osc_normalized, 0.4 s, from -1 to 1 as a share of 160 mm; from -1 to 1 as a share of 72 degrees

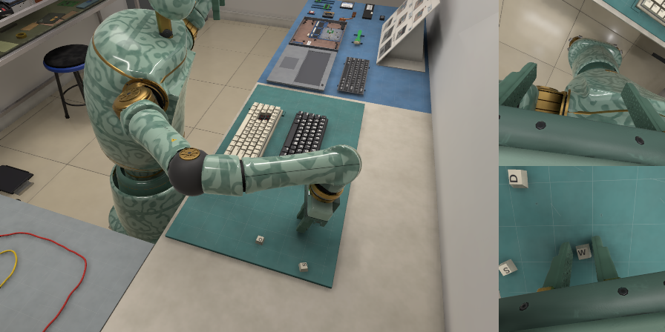R 570 -444 28, -25 3 -97, 6 100 1, 27. L 301 176 292, 0 0 -100, 0 -100 0, 110. Base. Camera 479 -936 697, -5 71 -70, 100 7 0

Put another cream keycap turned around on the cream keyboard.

[0.005, -0.001, -0.001, 0.000, 0.000, 0.000, 0.77, 0.000, 0.000, 0.000, 0.000, 0.000, 0.000, -1.00, 0.000, 0.000, 0.000]
